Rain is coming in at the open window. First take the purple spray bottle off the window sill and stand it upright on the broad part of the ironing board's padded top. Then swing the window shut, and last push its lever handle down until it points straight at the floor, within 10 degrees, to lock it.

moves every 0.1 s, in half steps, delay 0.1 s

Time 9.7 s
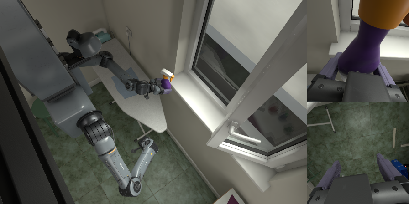C564 R479887342500600500557500418094e464788273 L516805435577550539545499411081e410782476

L432536573501488502500
L433536574500488500500
L432536577502488499500
L432536577502488499500
L432538577500488500500
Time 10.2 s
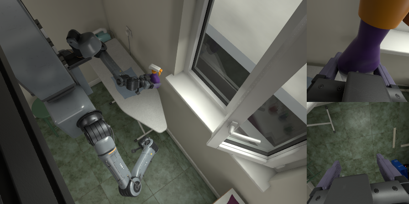C564 R479887342500600500557500418094e464788273 L497815453573550547554500416081e399775492

L434538576500488500500e456462541
L434536576500488500500e462458539
L432536577501488502500
L430538573501488502500
L430538573500488500500
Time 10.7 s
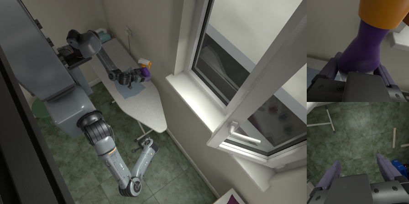C564 R479886342500600500557500418094e464789273 L479826475567550554563500422081e387764503

L434534576502488499500
L433536574500488500500
L432536573500490500500e435510511
L430538573500490500500e420526504
L432536573500488500500e413528498
